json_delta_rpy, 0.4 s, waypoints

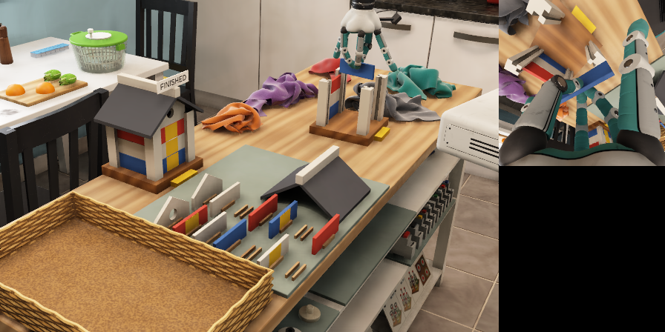R 624 -134 221, 0 1 -100, -9 100 1, 3, tips 0 -10 146, 95 -31 143, 6 8 146, -6 8 146, -89 -29 145. Base. Camera -343 1144 696, 66 -60 -45, -67 -74 1

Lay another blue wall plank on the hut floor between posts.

{"arm": {"position": {"x": 59.2, "y": -102.6, "z": -13.9}, "rotation": {"roll": -0.3, "pitch": -0.2, "yaw": 13.2}, "grip": 0.11, "thumb": {"thumb_x": 0.0, "thumb_y": 27.1, "thumb_z": -21.0}, "index": {"index_x": 5.1, "index_y": -1.5, "index_z": -3.9}, "middle": {"middle_x": -14.0, "middle_y": -22.0, "middle_z": -19.0}, "ring": {"ring_x": 13.0, "ring_y": -23.0, "ring_z": -19.0}, "little": {"little_x": -0.6, "little_y": 0.1, "little_z": -0.8}}, "base": {"forward": 0.0, "left": 0.1, "turn_left": 0.0}}
